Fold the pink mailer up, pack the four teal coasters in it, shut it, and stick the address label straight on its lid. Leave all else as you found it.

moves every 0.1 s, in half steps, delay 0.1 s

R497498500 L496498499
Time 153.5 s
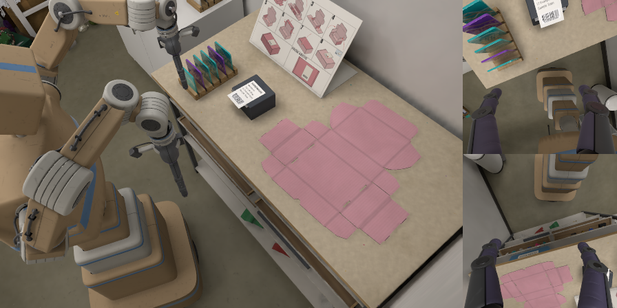C558 R442713374500600500469500595126t500426646i500574647e408642327 L435716466500600500531500405126t500575646i500426647e377652463

B502497502
B507490506
B514480512
B522470518
B528462523
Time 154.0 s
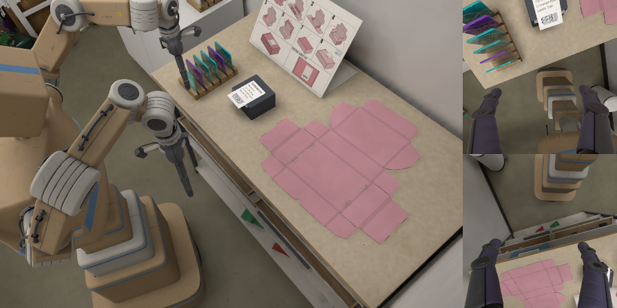C558 R448713373500600500467500594126t500426646i500574647e413642325 L438716465500600500533500406126t500575646i500426647e380652460

B534455528
B538450532
B540448533
B541445534
B540446533
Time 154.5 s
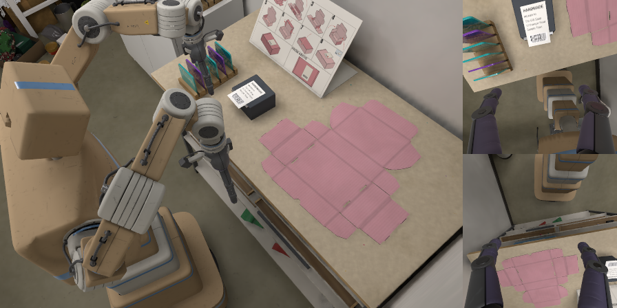C558 R475713367500600500457500590126t500426646i500574647e443642317 L455716458500600500543500410126t500575646i500426647e396652448

L497498497 B537450531
B534455528
B529461524
B523469519
B515480512
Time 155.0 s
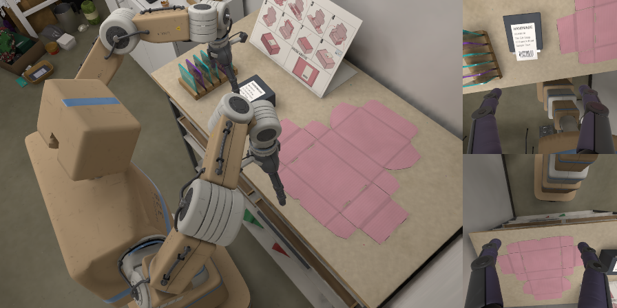C558 R501713363500600500448500585126t500426646i500574647e476642310 L473716452500600500552500415126t500575646i500426647e415652436

B507490506
hold
hold
R499498499
hold
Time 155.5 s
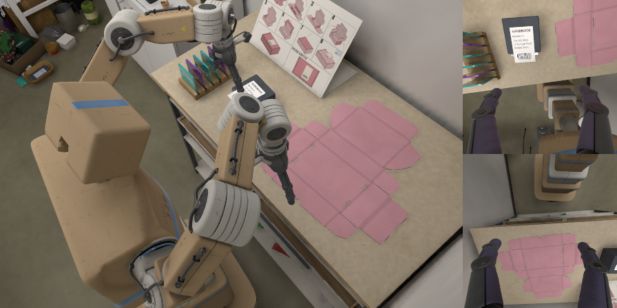C558 R504713364500600500447500585126t500426646i500574647e483642309 L474716452500600500553500415126t500575646i500426647e419651434

hold
hold
hold
R496494499 L496496499
R497484500e525506511 L496484499e493480496
